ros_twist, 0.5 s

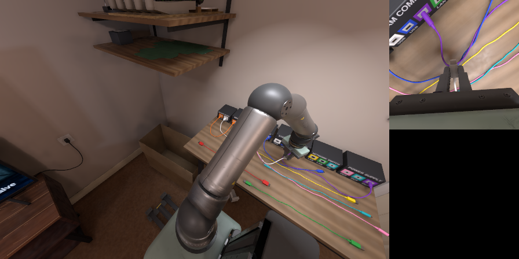R -170 -551 77, -10 -15 -98, -83 55 0, 15. Base. Camera -17 85 684, 44 -56 -70, -79 -61 0

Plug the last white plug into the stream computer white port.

twist: {linear: {x: 0.118, y: -0.148, z: -0.034}, angular: {x: -0.01, y: 0.02, z: 1.00}}
gripper: {position: 0.000}
cmd_vel: {linear: {x: 0.000, y: 0.000}, angular: {z: 0.000}}
